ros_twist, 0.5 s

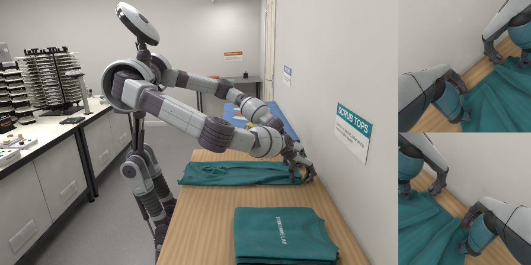R 816 -84 22, -1 0 -100, 98 22 -1, 48, tips 21 24 153, 30 92 154, 6 92 154. L 818 91 22, -1 -1 -100, -98 21 1, 47, tips 21 -24 153, 30 -92 154, 6 -92 154. Base. Camera 482 -1335 763, -13 93 -35, 99 12 -7

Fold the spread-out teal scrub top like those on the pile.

right_twist: {linear: {x: -0.010, y: 0.000, z: -0.001}, angular: {x: 0.00, y: 0.00, z: 0.00}}
right_gripper: {position: 0.036}
right_thumb: {thumb_x: 0.000, thumb_y: 0.002, thumb_z: 0.000}
right_index: {index_x: 0.000, index_y: -0.011, index_z: 0.000}
right_middle: {middle_x: 0.000, middle_y: -0.011, middle_z: 0.000}
left_twist: {linear: {x: -0.013, y: 0.001, z: 0.000}, angular: {x: 0.00, y: 0.00, z: 0.00}}
left_gripper: {position: 0.033}
left_thumb: {thumb_x: -0.001, thumb_y: -0.004, thumb_z: 0.000}
left_index: {index_x: 0.000, index_y: 0.011, index_z: 0.000}
left_middle: {middle_x: 0.000, middle_y: 0.013, middle_z: 0.000}
cmd_vel: {linear: {x: 0.000, y: 0.000}, angular: {z: 0.000}}
